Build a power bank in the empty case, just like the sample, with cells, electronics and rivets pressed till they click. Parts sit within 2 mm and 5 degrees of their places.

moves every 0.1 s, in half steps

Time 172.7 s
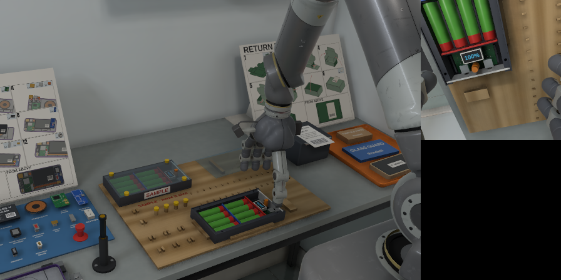C528 R544657506499600500483500599128t500422676i530574678m500573678r470574678e552515439

R494498554500586500500t500506500i500495500m500495500r500494500
R493498557502586499500t500507499i500496500m500497500r500496500
R493498557502586499500t500500501i500497500m500496500r500497500
R492500555502586499500t500514502i500489501m500489501r500489501
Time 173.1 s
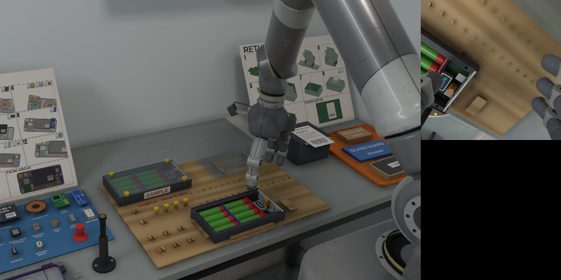C528 R543657518500600500548500588115t500428676i530567678m500567678r470567678e543523443

R493500557502588499500t500503500i500499500m500499500r500499500e451548516
R493500557502588499500t500513501i500494501m500495501r500494501e451552516
R492502555502586499500t500498499i500505500m500505500r500505500e458554519
R495502556502586499500t500497499e463558523
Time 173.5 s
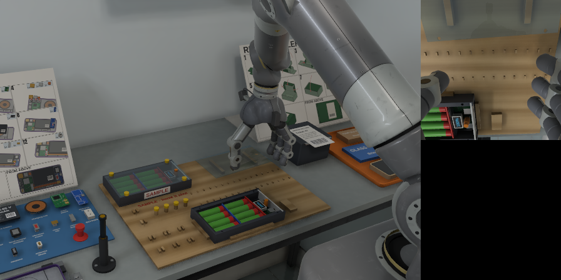C528 R541657531501600500593499538103t500436677i530562679m500562679r470562679e532535447

R493502557502586499500
R493504557502586499500
R493506557500588500500
R493506557500588500500
